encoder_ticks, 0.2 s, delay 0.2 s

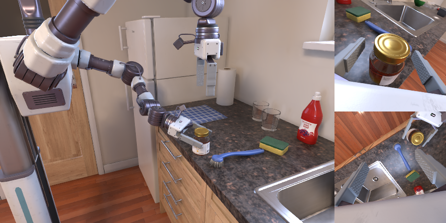R joints 141 34 -139 86 -78 41 144, 522 -338 1226, 0 0 -100, 27 96 0, 104. L joints 73 1 -122 81 25 -33 -95, 589 -236 979, 62 -74 -26, -76 -65 0, 104. Torso joints 803. Camera 190 -880 1399, 33 87 -37, 93 -37 -3
3652,2431,462,3026,1157,2515,3685,104,2877,2056,656,2969,2327,1669,968,104,803

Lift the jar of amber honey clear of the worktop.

3652,2431,462,3027,1157,2515,3685,104,2838,2034,644,2891,2342,1716,967,64,803
